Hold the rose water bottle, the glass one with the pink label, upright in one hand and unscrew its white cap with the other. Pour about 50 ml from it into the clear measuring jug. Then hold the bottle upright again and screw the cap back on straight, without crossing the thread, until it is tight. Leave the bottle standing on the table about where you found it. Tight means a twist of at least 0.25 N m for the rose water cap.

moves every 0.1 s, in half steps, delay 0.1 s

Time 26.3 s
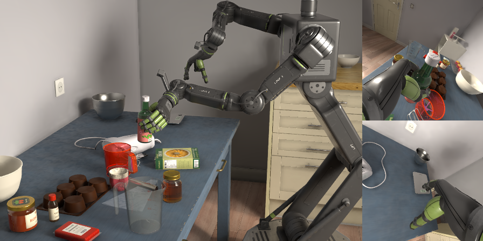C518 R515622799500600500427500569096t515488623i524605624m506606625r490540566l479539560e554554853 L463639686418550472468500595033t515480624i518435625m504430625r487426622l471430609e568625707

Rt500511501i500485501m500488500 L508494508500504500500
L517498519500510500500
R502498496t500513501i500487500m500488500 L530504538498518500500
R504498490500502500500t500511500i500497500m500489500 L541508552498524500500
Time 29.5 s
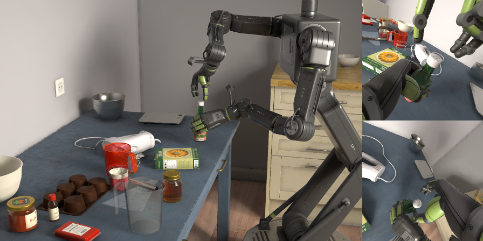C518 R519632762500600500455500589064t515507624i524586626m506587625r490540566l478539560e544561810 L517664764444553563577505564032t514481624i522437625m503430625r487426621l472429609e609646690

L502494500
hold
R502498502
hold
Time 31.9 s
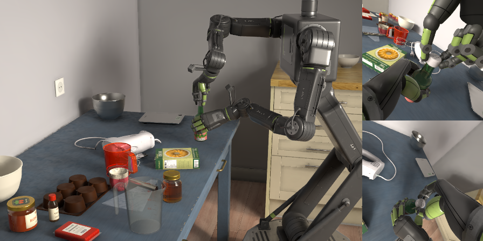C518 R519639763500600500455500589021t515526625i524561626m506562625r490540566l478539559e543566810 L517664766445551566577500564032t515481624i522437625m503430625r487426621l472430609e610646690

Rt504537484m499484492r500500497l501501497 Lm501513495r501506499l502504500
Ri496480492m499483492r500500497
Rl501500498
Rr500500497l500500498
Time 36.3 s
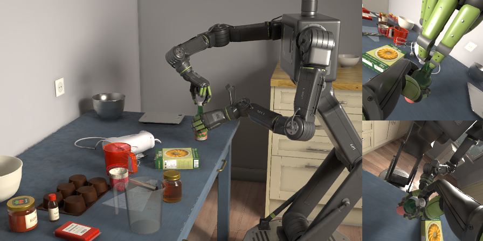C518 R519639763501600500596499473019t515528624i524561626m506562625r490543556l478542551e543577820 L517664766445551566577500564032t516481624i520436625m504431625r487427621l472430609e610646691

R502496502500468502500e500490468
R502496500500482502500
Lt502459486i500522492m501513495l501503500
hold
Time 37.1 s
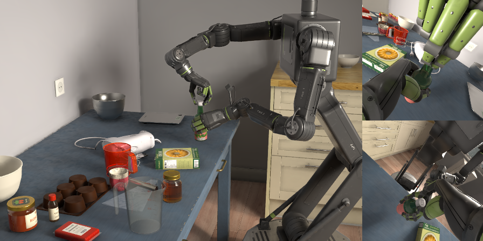C518 R519639763500600500600500494020t515527624i524561626m506562625r490543556l478542551e543576813 L517664766445551566577500564032t516481624i520436625m504431625r487427621l472431609e610646691

Rt500497500i500504500m500504500
Rt500493500i500510500m500508500r500499501l500499501
Rt500483500i500521499m500520499r500499502
Rt500487500i500517499m500517500r500498506l501498505 Ll503503499
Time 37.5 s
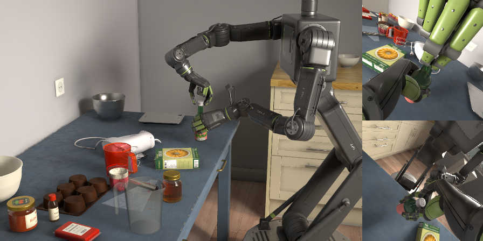C518 R519639763500600500600500494032t515522624i524569626m506568625r490543556l478541551e543576813 L517664766445551566577500564032t516481624i520436625m504431625r487427621l472431609e610646691

Rt500492500i500510500m500510500r500499504l501499504
Rt500499500r501497504l501499506
Ri500499500r500499505
Rl501499504
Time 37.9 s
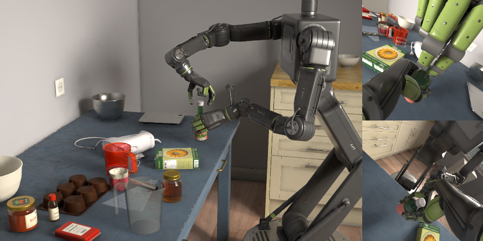C518 R519639763500600500600500494057t515511624i524583626m506582625r490540562l478540557e543576813 L517664766445551566577500564032t516481624i520436625m504431625r487427621l472431609e610646691

Rl500500502
Rl500500501
Rr500500501
R504498502500504500500
R504498502500514500500 Lt501459486l502502500
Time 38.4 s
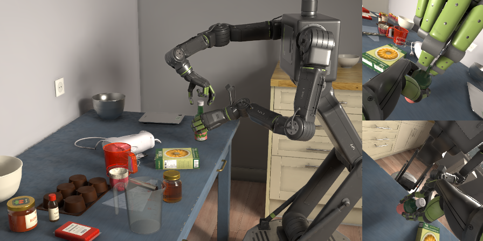C518 R519639763500600500600500494056t515511624i524581625m506582625r490540566l478539560e543576813 L517664766445551566577500564032t516481624i520436625m504431625r487427621l472431609e610646691

R502498502500530500500
R502498502500556500500
R504498502500578500500e504496576
R504498502500596500500
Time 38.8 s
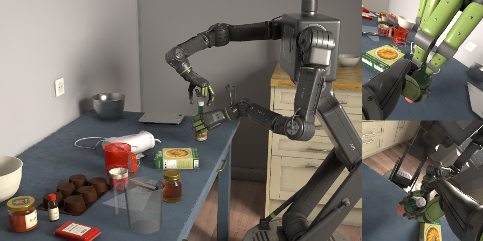C518 R519639763500600500595500470056t515511624i524581625m506582625r490540566l478539560e543576820 L517664766445551566577500564032t515481624i520436625m504431625r487426621l472430609e610646691

R502496502502606500500e521488605
R504498502500608500500
R504496500500604502500e526466585
R504496500500594500500
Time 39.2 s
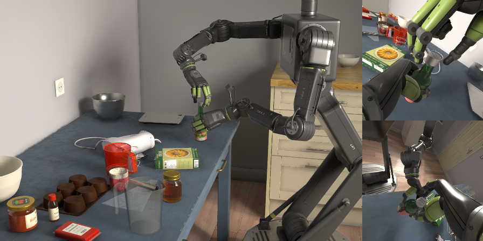C518 R519639764500600501549501413056t515511624i524581625m506582625r490540566l478539560e547574841 L517664766445551566577500564032t515481624i520436625m504431625r487426621l472430609e610646691

R502498500500584500500
R502498498500566500500e509440512
R502496498500546500500
R502498498500532500500
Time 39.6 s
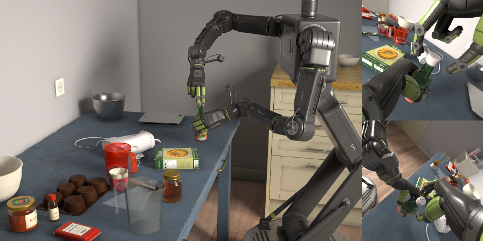C518 R519639764500600500489500401055t515511624i524581625m506582625r490540566l478539560e551562849 L517664766445551566577500564032t515481624i520436625m504431625r487426621l472430609e610646691

R504500500500526500500e501454482
R502498500500526500500
R502498500502526500500
R502498500502526500500
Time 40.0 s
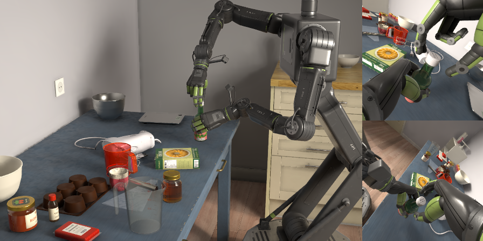C518 R519639764500600500467500405055t515511624i524581625m506582625r490540566l478539560e551551845 L517664766445551566577500564032t515481624i520436625m504431625r487426621l472430609e610646691

R502498500500528500500e504448458
R506498498500532500500e500498498
R506500498502546500500
R500498502500558500500
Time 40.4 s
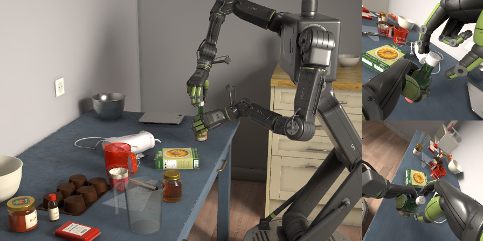C518 R519639763501600500449501414055t515511624i524581625m506582625r490540566l478539560e551543839 L517664766445551566577500564032t515481624i520436625m504431625r487426621l472430609e610646691

R498496502500562502500
R500496500502576502500e487532487
R502498498502596502500
R502498496502606502500e474522429
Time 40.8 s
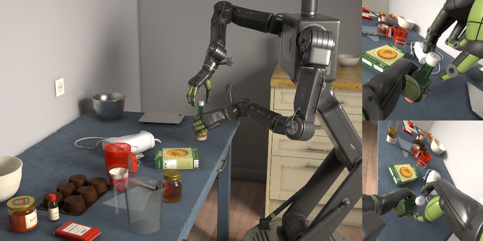C518 R519639764500600500414501449055t515511624i524581625m506582625r490540566l478539560e549554844 L517664766445551566577500564032t515481624i520436625m504431625r487426621l472430609e610646691

R500498498502610500500
R500498500502610500500e479522409
R502498502502608500500
R502498500504606500500e490528415
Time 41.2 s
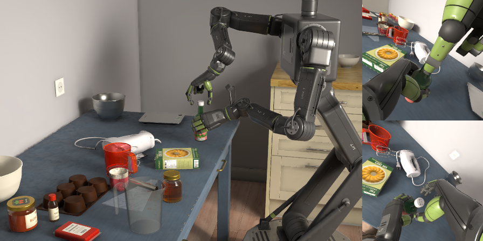C518 R518639764500600499404500527055t515511624i524581625m506582625r490540566l478539560e544560828 L517664766445551566577500564032t515481624i520436625m504431625r487426621l472430609e610646691

R504500500504600498500e496522420
R504498500502578500500
R504498500500552500500e501508470
R504498502500526500500
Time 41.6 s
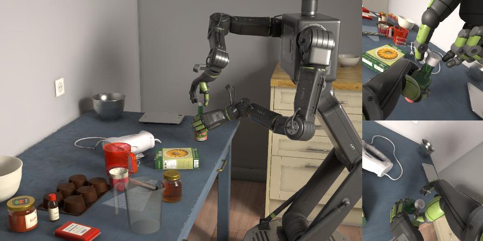C518 R518639764500600500444500583055t515511624i524581625m506582625r490540566l478539560e543565813 L517664766445551566577499564032t515481624i520436625m504431625r487426621l472430609e610646691

R502496502
R502496502500502500500
hold
Rt500504500i500496500m501497500
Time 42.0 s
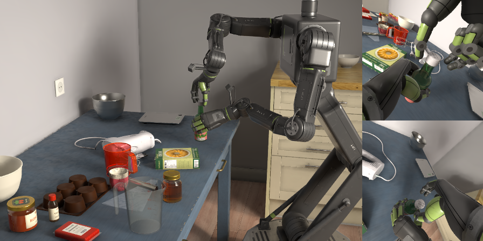C518 R519639764500600500455500589055t515511624i524581625m506582625r490540566l478539560e543565811 L517664766445551566577500564032t515481624i520436625m504431625r487426621l472430609e610647691

R502498498500502500500t500505500i500495500m501495500
R502500496500504500500i500495500
R504500494500506500500t500504500i500495500m500495500
R504498496500506500500t500504500i500495500m500495500
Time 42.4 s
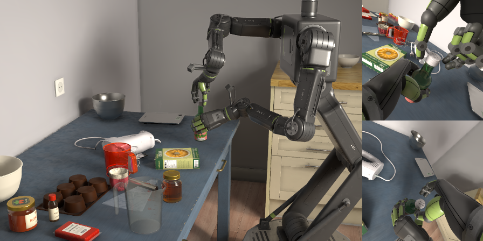C518 R519639763500600500457500590047t515515624i524577625m507578625r490540566l478539560e543565810 L517664766445551566577500564032t515481624i520436625m504431625r487426621l472430609e610647691

R504498498500504500500t500504500i500495500m500495500
Rt500504500i500495500m500495500 Li500521492l501503500
R502498500t500504500i500495500m500495500
Rt500505500i500495500m500495500
